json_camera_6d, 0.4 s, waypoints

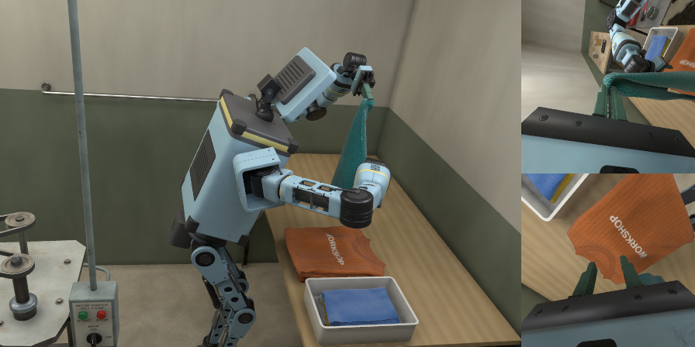R 371 166 1783, -12 88 47, -95 -24 22, 42. L 393 -271 1753, 13 78 -62, -17 63 76, 4. Base. Camera 1981, 11 -87 -47
{"right": {"position": [0.371, 0.166, 1.783], "rotation": [-0.300, 0.417, -0.858, -0.947, -0.239, 0.215], "gripper": 0.042}, "left": {"position": [0.393, -0.271, 1.753], "rotation": [-0.977, -0.003, -0.212, -0.167, 0.629, 0.759], "gripper": 0.004}, "base": [0.000, 0.000, 0.000]}

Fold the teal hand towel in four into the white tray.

{"right": {"position": [0.371, 0.166, 1.782], "rotation": [-0.300, 0.417, -0.858, -0.947, -0.239, 0.215], "gripper": 0.042}, "left": {"position": [0.393, -0.271, 1.752], "rotation": [-0.977, -0.007, -0.214, -0.171, 0.627, 0.760], "gripper": 0.000}, "base": [0.012, 0.063, 0.000]}
